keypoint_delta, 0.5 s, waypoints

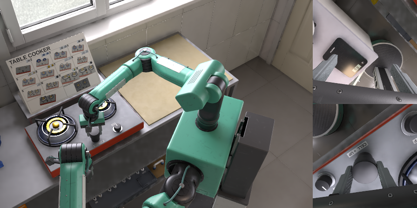R -258 1306 963, 0 100 -1, -98 0 -20, 48. L -233 1106 575, 0 100 0, 36 0 93, 110. Base. Camera 1428, 2 75 66, 100 -3 0

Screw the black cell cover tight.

R498501500497499485506501519 L500500500 B500500500
